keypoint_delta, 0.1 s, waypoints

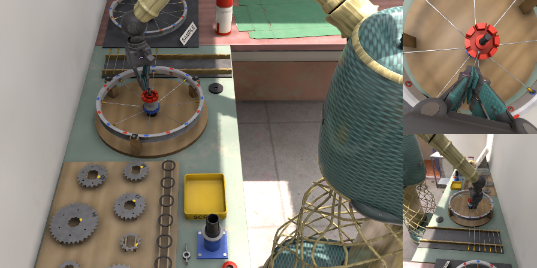R -210 1030 1257, 6 99 -16, -92 0 -39, 1. Base. Camera 1130, 0 72 70, 100 0 0

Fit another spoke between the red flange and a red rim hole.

R500501499510499506490499498 B500500500
